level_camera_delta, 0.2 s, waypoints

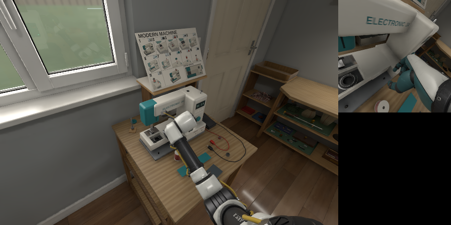R 82 577 581, -14 98 12, 39 -6 92, 19, tips 15 23 124, 16 70 125, 6 44 73, -10 40 65, -21 39 58. Base. Head -33 34. Camera 1415, 2 61 79, 100 -4 0

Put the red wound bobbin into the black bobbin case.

R597520521501501497501t500499500i500501500m500500501r499500501l500500501 B500500500 E501500
